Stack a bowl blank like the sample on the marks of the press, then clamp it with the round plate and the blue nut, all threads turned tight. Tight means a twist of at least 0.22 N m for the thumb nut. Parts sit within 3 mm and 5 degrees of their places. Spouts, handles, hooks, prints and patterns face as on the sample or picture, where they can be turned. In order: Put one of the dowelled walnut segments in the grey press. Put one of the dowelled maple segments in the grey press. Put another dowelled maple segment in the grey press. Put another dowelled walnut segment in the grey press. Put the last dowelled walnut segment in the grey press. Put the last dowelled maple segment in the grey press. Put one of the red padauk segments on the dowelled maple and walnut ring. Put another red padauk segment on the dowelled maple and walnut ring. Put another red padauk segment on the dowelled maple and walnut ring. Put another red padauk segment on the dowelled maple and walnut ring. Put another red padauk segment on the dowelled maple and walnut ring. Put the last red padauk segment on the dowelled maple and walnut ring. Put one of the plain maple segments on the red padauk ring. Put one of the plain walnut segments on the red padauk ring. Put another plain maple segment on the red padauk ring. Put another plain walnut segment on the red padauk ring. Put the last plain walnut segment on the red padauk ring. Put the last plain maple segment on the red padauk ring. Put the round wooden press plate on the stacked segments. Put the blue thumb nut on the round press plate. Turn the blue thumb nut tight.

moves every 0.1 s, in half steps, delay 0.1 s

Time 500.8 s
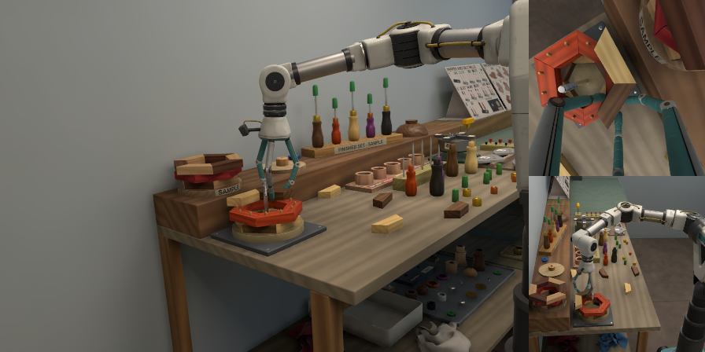C513 R502582550493600503527499596037t500468699i518513698m484513698e594494555

R508456494500498500500t500497500i503501500m497501500
R536450485500486500500t500494500i512505500m488505500
R574458475500470498500t500496501i512505501m487505501
R609470464500454498500t500499501i508503501m491503501
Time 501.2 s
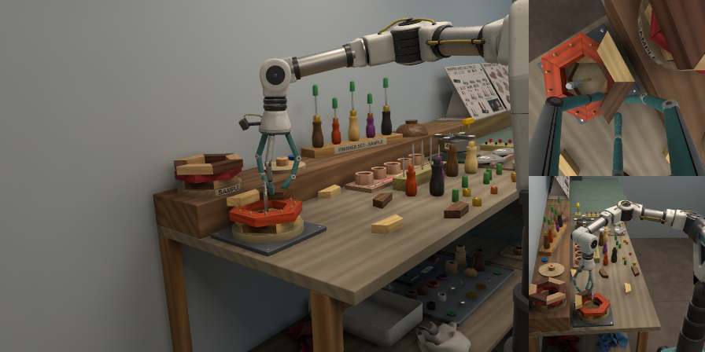C513 R504576549493600502523499597052t500463699i526517699m475516698e599490557

R633484456500446498500t500502501e615484540
R641502452500442498500t500502500m499500500
R641520452500440498500
R639538452498440498500
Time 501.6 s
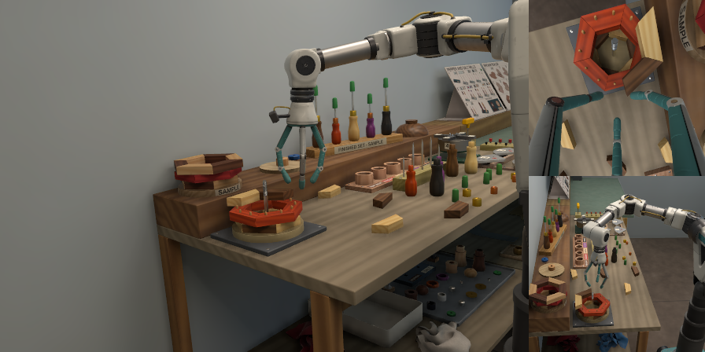C513 R528575542493600501490498599059t500464700i531518700m469518699e618488563

R637548452498442496500
R637554452498444496500
R635556452498444496500e604526508
R627554456500446498500e598522502
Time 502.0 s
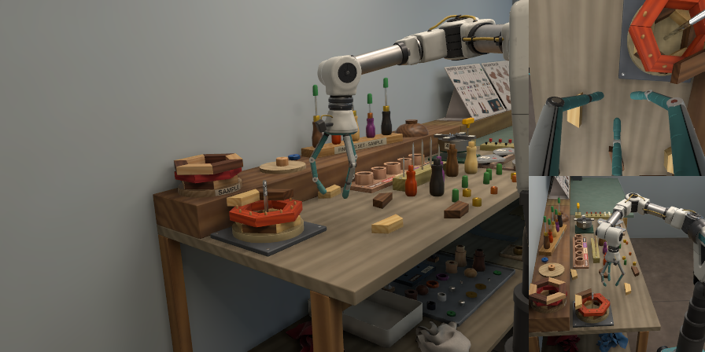C513 R550584534494600498458499591059t500464700i531518700m469518699e636493566

R615548458500450498500
R595540464500460498500
R571528471500470498500
R544516481500482498500
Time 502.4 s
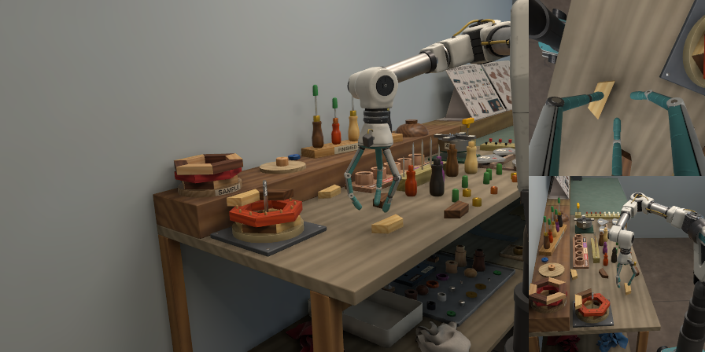C513 R566590529495600497438499579059t500464700i531518700m469518699e648496566

hold
R506500496
hold
hold
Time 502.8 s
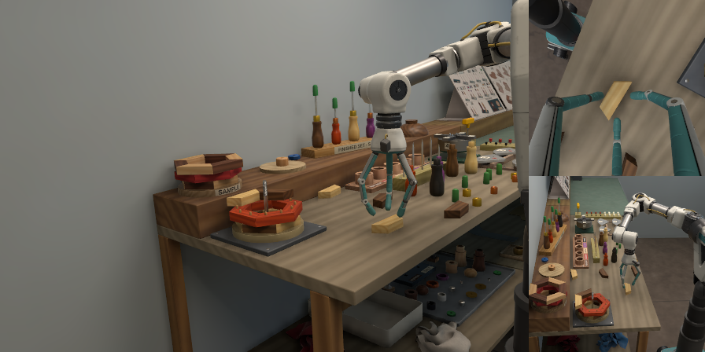C513 R570592527496600497434500575059t500464700i531518700m469518699e650496566

hold
R500516498
R500532498
R500542498
R500540496
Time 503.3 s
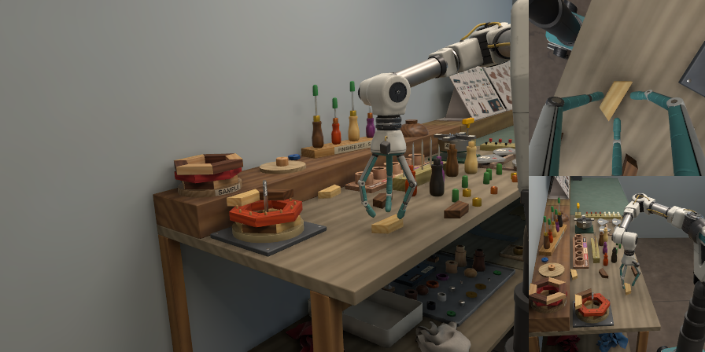C513 R570595527496600497434500575059t500464700i531518700m469518699e649498566

R500526498500500500500
hold
hold
hold
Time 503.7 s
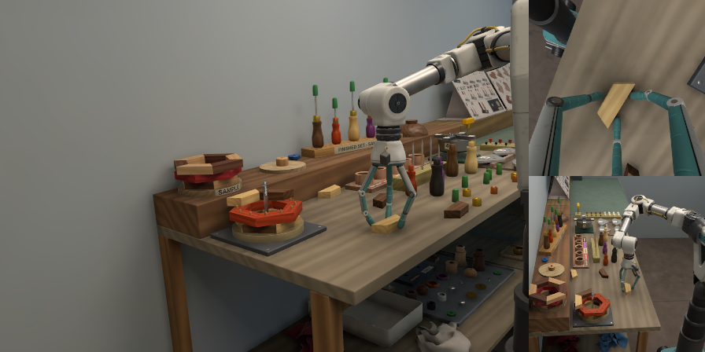C513 R570600528496600497434500575059t500464700i531518700m469518699e649500566

R502498496
hold
Rt500506500i496497500m504497500
hold
Rt500506500i496497500
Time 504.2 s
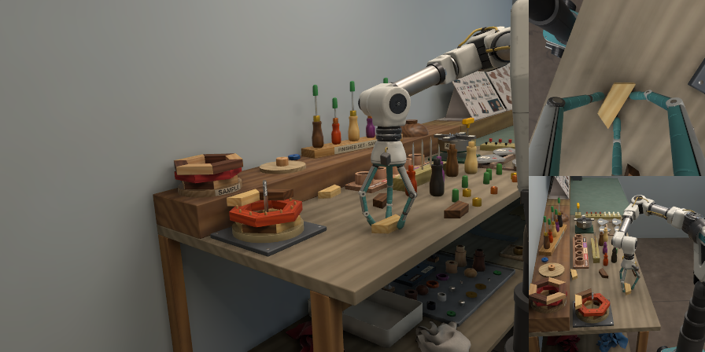C513 R570600527496600497434500575051t500469700i528516700m472516699e649500566

Rt500506500i495497500m504498500
Rt500501500m504498500
Ri500500499
Rm504497500
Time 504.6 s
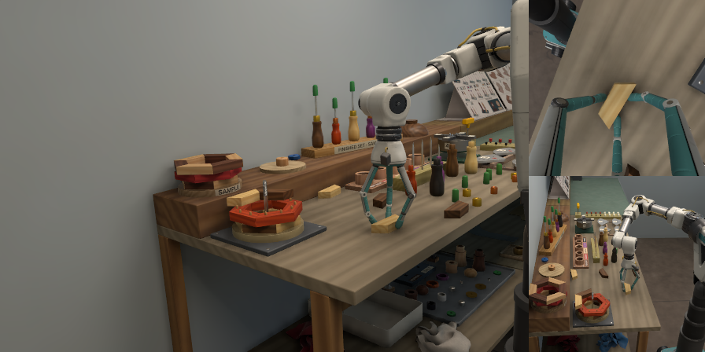C513 R570600527496600497434500575046t500470700i525515699m476515699e649500566

Ri502500500m504497500
Rm504497500
Rt500503499i499499500m501498499
Rt500508498i493496498m505495498
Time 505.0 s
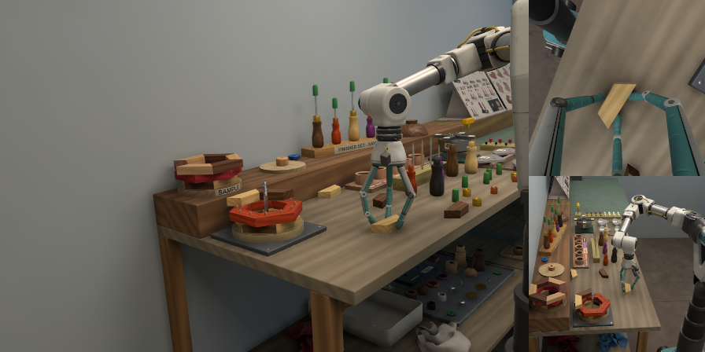C513 R570600527496600497434500575045t500470700i526515699m478514700e649500566

Rt500510497i490494497m508494497
Rt500509498i493494498
Rt500509498i497495499m506493498
R500496498i499495500m504492499
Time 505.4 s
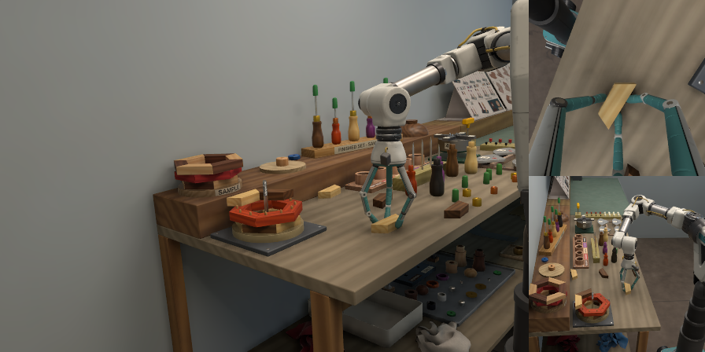C513 R570600527496600497434500575038t500472699i521514698m482514698e649500566

R500492498i499494500m503491499
R498480498
R496464498500504500500
R480450498500520500500i495496498m505494498
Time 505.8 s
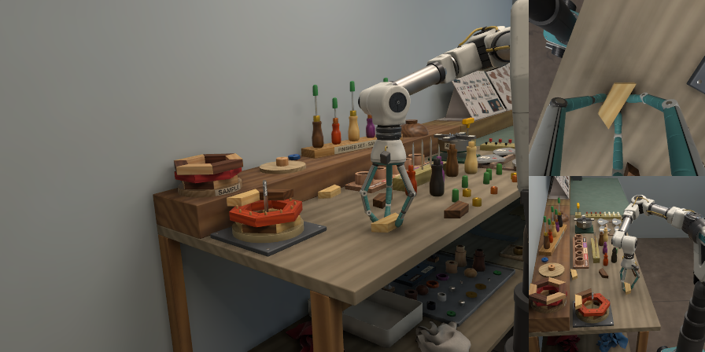C513 R570598528496600497434500575038t500471699i521514699m482513699e649499566

R456444503500550500500e476474502
R428444505500578500500
R408444508500600500500i498495499
R398442508500610500500
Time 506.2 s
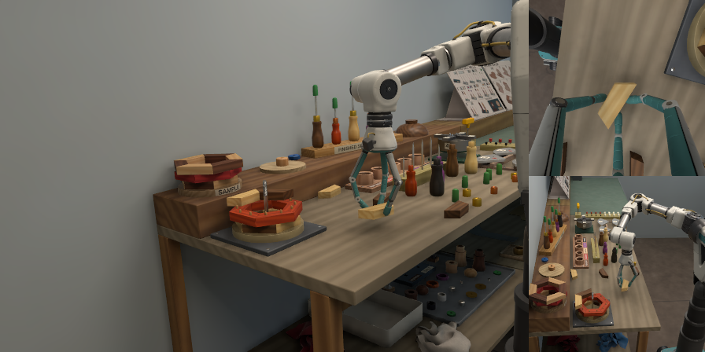C513 R560589529495600498465500594037t500471699i519514698m483514699e642495566

R396442510500616500500
R394442510500618500500e410474494
R394442510502618500500e406470486
R392446510502618502500e408466482
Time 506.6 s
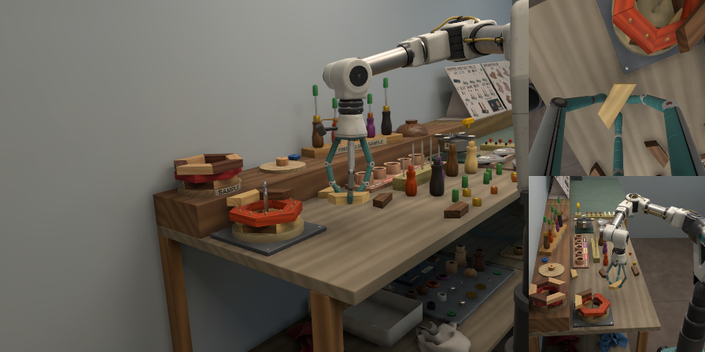C513 R541579532496600502537500593037t500471699i519514698m483514699e626491565

R392452508502618502500i499494499m504492498
R394462510502616502500
R400470510500610502500
R414482508500596502500
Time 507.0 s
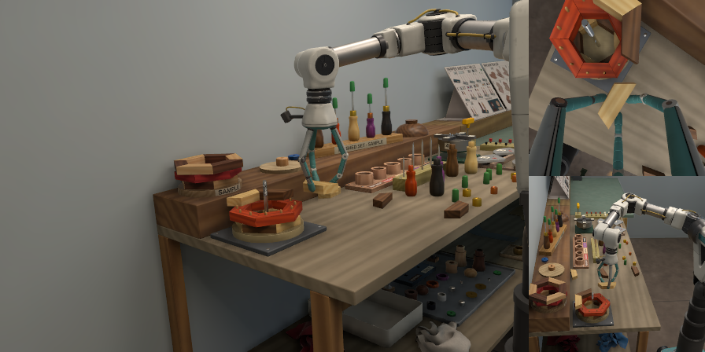C513 R526573533497600504581500559037t500471699i520514698m483514698e610487561

R432492505500576502500
R454500503502552500500
R476500500502528500500m502492498
R490500498
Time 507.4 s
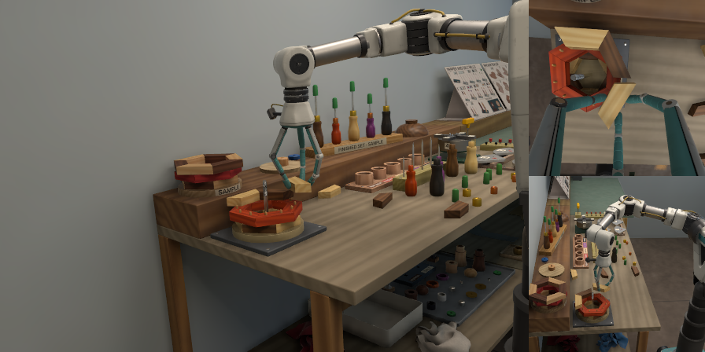C513 R517573535499600505596500527037t500471699i520514698m483514698e601487558

hold
hold
R498510496502500502500
R496520496504500504500
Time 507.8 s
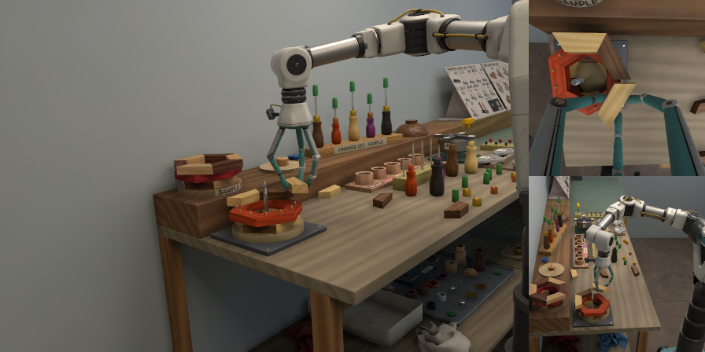C513 R516573535499600505597500525037t500471699i520514698m483513698e601487557

R494528496
R494526498i500494500m502492499
R496522498
R498520498
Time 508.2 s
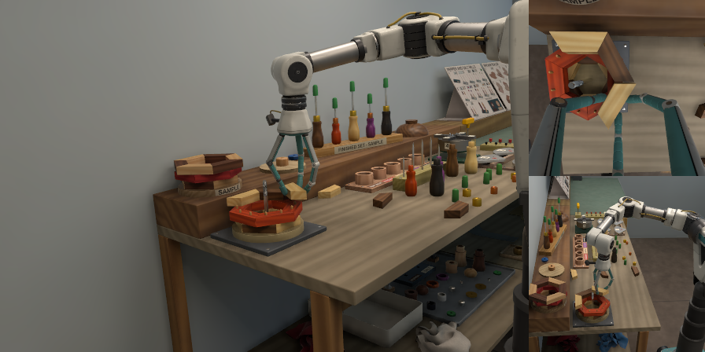C513 R515578535497600507597501525037t500471699i520513698m483513698e600489557

R500522498
R502524498
R500520498
hold
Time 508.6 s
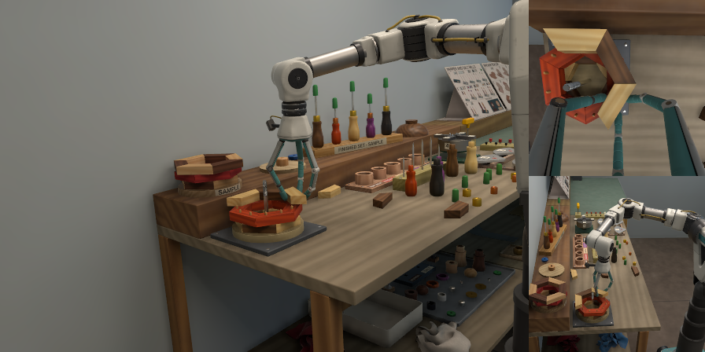C513 R515581535497600507597501525037t500471699i520513698m483513698e600490557

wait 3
R500498496t500507498i500496499m500494499
R500496496t500502500i500499500m500498500
R500492496t500499500i501500500m499500500
R500486498t500499500i501500500m499500500e502490500
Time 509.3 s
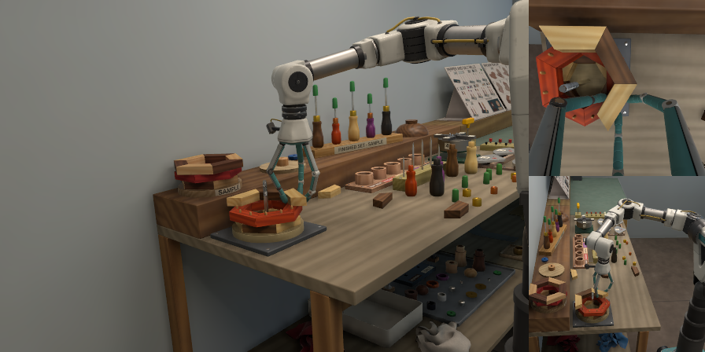C513 R515582535497600507597501525039t500470699i521514699m483514698e600491557

R500468498t500498500i502500500m498501500
R502452498t500498500i503501500m497501500
R512452500500502498500t500495500i507503500m492503500
R522464506498502498500t500495500i508503501m490503501
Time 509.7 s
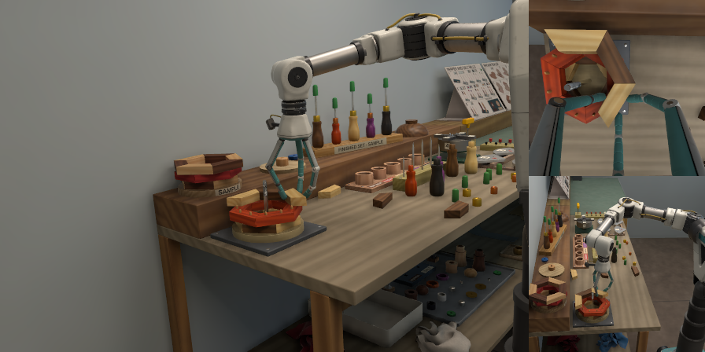C513 R515578535497600507597501525044t500468699i523515699m480515698e601487557

R528486510t500498500m491502501
R526504508498500498500
R518518504
R508526500i501500500m499500500
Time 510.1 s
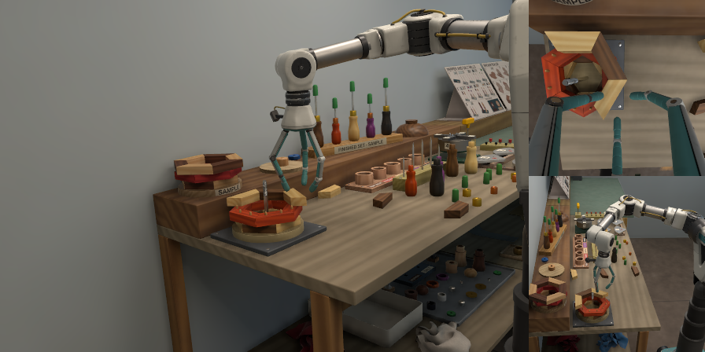C513 R519575537498600506597500525057t500465699i530518700m470518699e604487559

R500530498m499500500
R496530496t500499500
R498530498500500498500
Rt500496502
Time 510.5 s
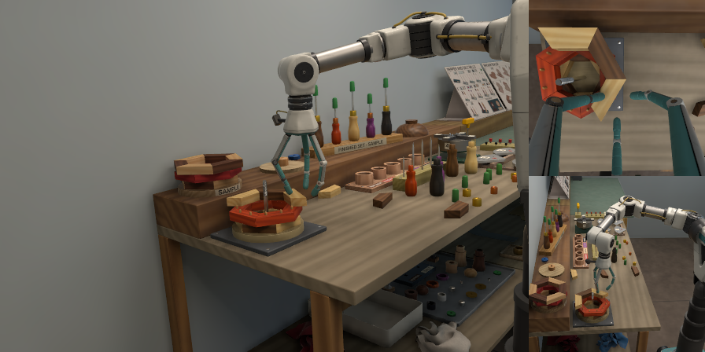C513 R519578536497600505597502525056t500468698i531518700m469518699e604489559

Rt500494503
Rt500492504
Rt500491504
Rt500489504
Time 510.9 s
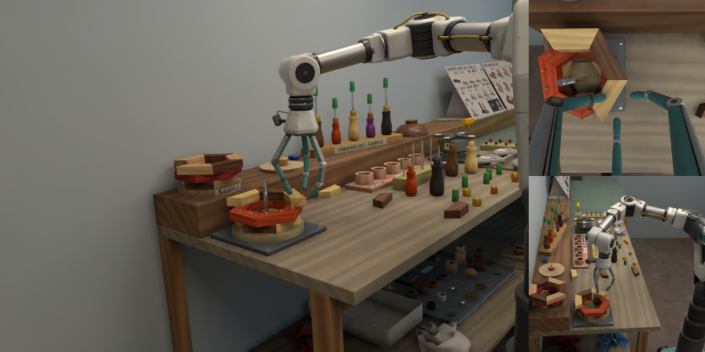C513 R519578536495600505597503525055t500470698i531518700m469518699e605489559

R504528498t500488504
R502534498t500487504
R500538498t500486504
R498544498t500485504
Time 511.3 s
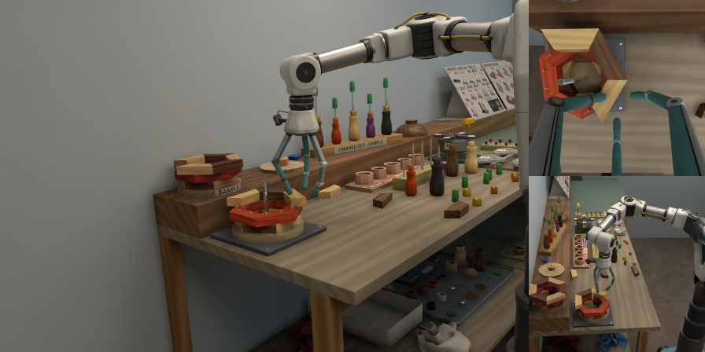C513 R519578536495600504597504524055t500470698i531518700m469518699e605489559

R498546498t500484504
Rt500483504
R500546498t500482504
Rt500481504
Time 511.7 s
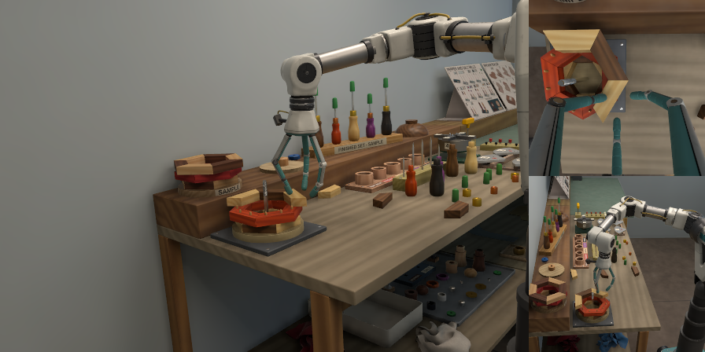C513 R518578536494600504597505524054t500471698i531518700m469518699e605490559

Rt500480504
Rt500479504
R502540498t500478504
R502520498502498488500
R508498498502494488500
R540484501502474490500t500479504
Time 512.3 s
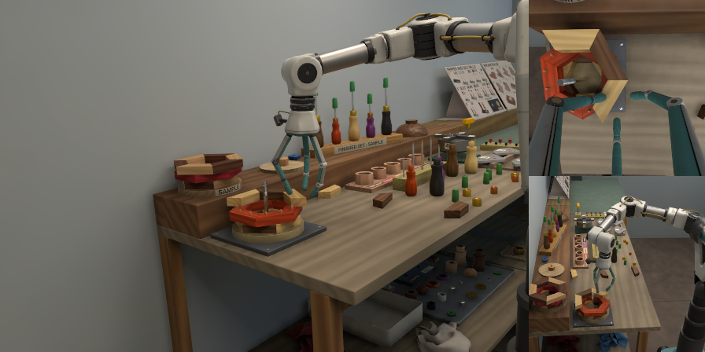C513 R519578536494600504597505525056t500469698i531518700m469518699e605490559

R578476505504450492500
R618480510504428494500t500498500
R646492511502414498500t500506500e641496532
R654512513500408498500t500512499
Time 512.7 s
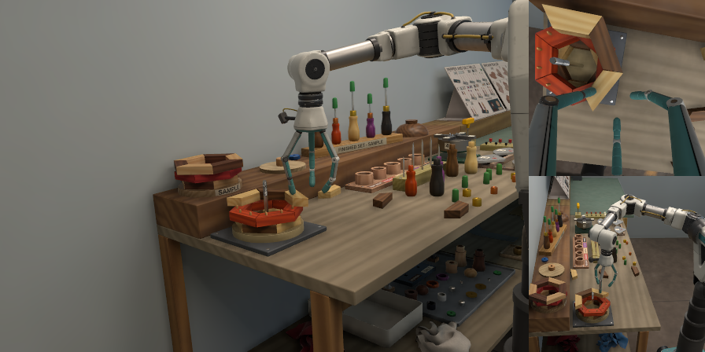C513 R534576538496600505583501556067t500451701i531518700m469518699e620488564

R654524513500404498500t500512498
R652528511500404498500
R652530511500404498500t500504499
R650530511500406498500
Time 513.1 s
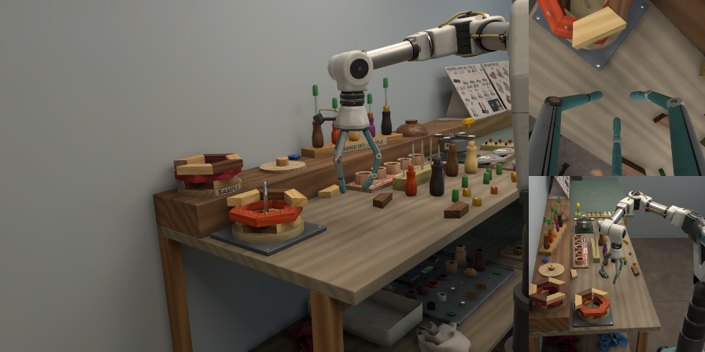C513 R556579540495600503549500587059t500463699i531518700m469518699e646492566

R650530511500406498500
R650528513500404498500
R652528513500404498500
R652530513500404498500
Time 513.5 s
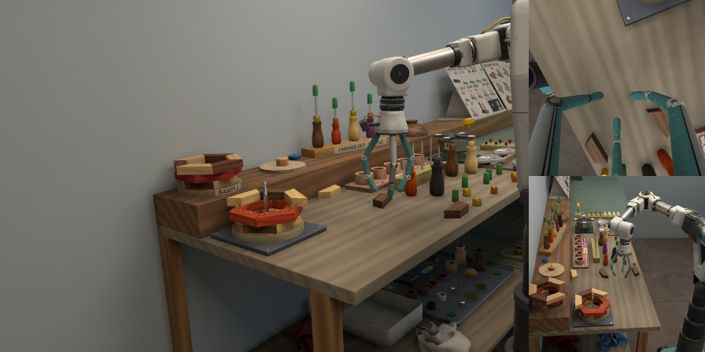C513 R581584543494600500498500600059t500464699i531518700m469518699e674497560

R650530511500406500500
R642528512500408500500
R630524510502416500500e630528404
R608520508502430498500e603526416
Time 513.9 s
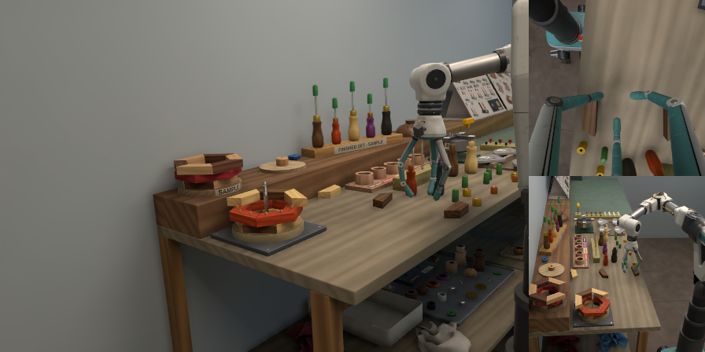C513 R608590545495600497443500582059t500464699i531518700m469518699e699502546

R582516505502446498500
R550510501500466498500
R524504500500482498500
hold
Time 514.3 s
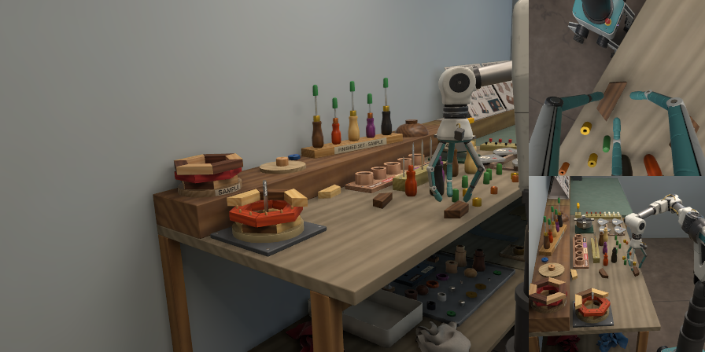C513 R618592546496600496425499567059t500464699i531518700m469518699e708505538

hold
R500498498
hold
R500508498
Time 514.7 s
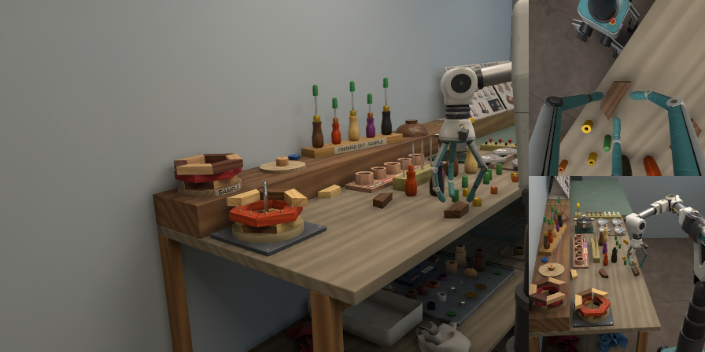C513 R619592546496600496424500565059t500464699i531518700m469518699e708505538

R502522498
R502536498
R502540498
R500534498
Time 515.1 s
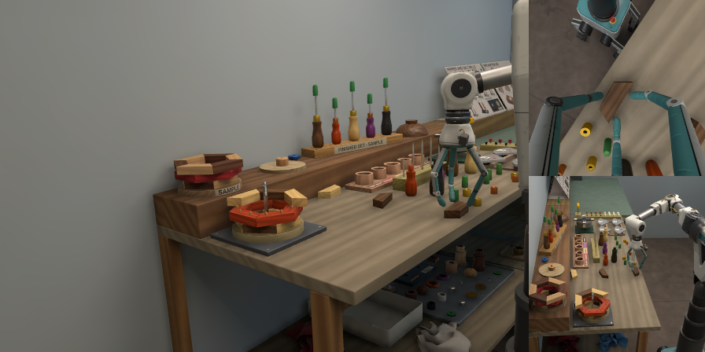C513 R619597547496600496424500566059t500464699i531518700m469518699e707504538

hold
hold
R500500496
hold
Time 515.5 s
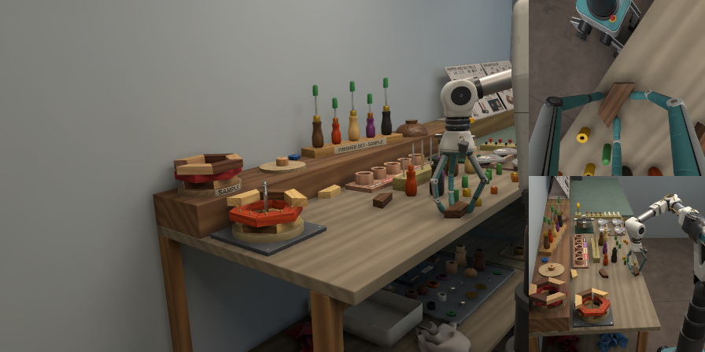C513 R619600547496600496424500566059t500464699i531518700m469518699e707504539

hold
Rt500504500i496497500m504498500
hold
Rt500504500i496497500m504498500
Rt500504500i495498500m504498500
Rt500504500i495498500m504498500
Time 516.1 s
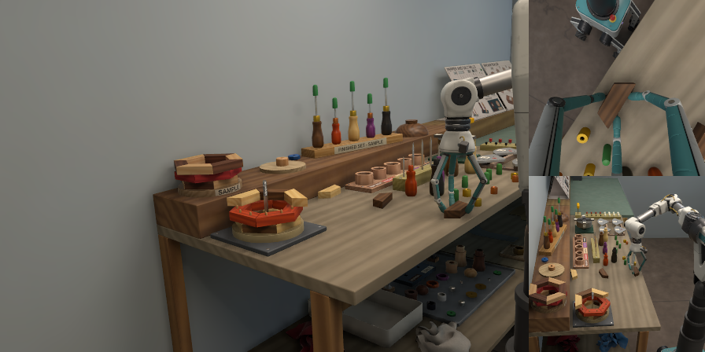C513 R619600546496600496424500566049t500469699i527515700m473516699e707504539

Rt500499500i495497500m504497500
Rt500499500i500499500m504497500
Rm504497500
Rm504497500
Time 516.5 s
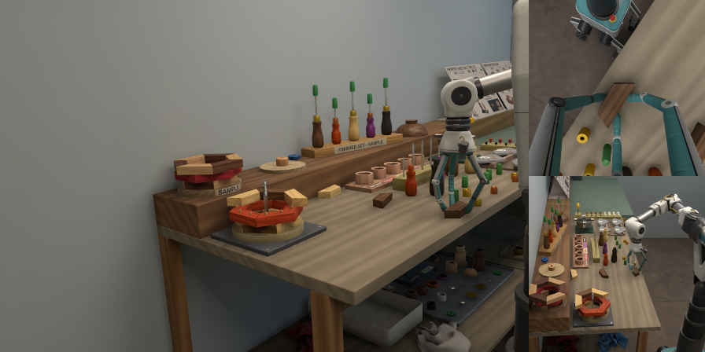C513 R619600547496600496424500566043t500468699i523514700m478513699e707504539

Rm504497500
Rt500503499i496497499m503498499
Rt500508498i490494497m507495497
Rt500509498i490494497m507494497
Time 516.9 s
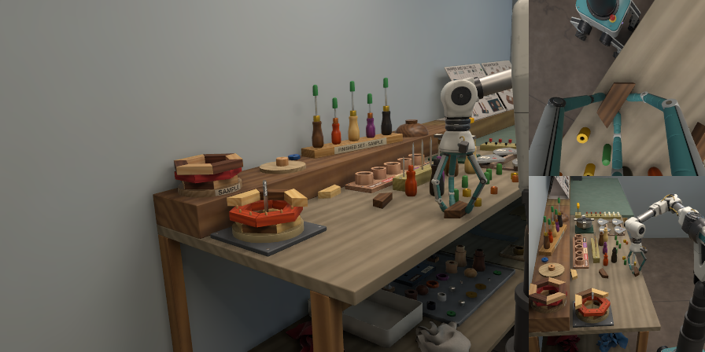C513 R619600547496600496424500566038t500469699i520512699m482512699e707504539

Rt500509498i494495498m506493498
R500494498i499495500m503493499
R500492498t500508499
R498480496i500494500
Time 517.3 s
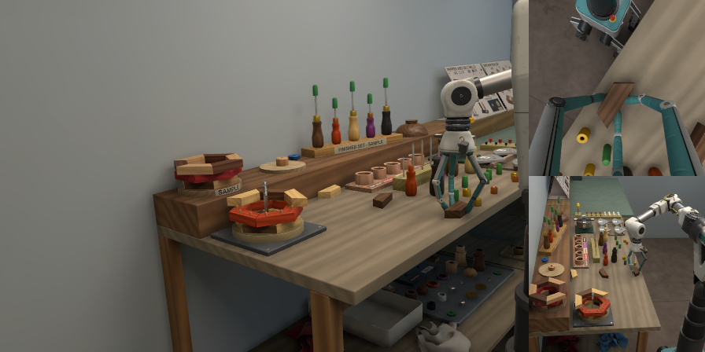C513 R619600547496600496424500566035t500469699i517512699m484511699e707504539

R494464494500504500500i499494499m502492499
R474452488500522500500
R442452479500550500500i499495499m500492499
R407458470500578500500
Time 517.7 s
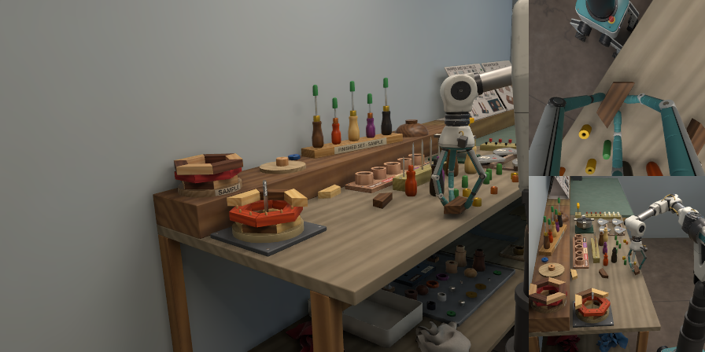C513 R617595546496600496429500570035t500468699i517511699m484511699e705504541

R385462462500596500500i495496498m505496498
R373464458500606500500
R369464456500610500500e363470582
R369464456500614500500
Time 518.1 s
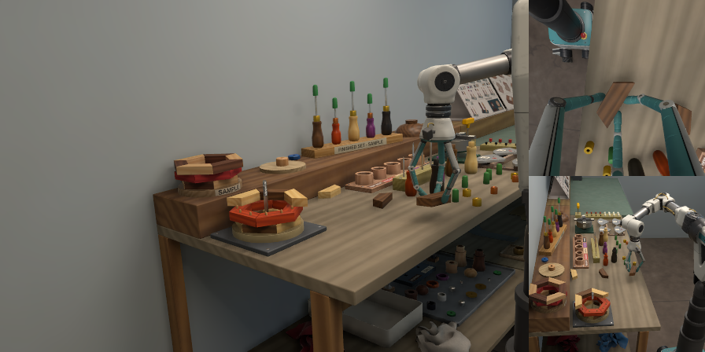C513 R599589541495600499473500596033t500469699i516511698m485511698e685500555

R369464458500614502500i497495499m503494498e347462563
R369464456500614502500e347462549
R369464456500614502500e345464537
R367462456500614502500e338466523
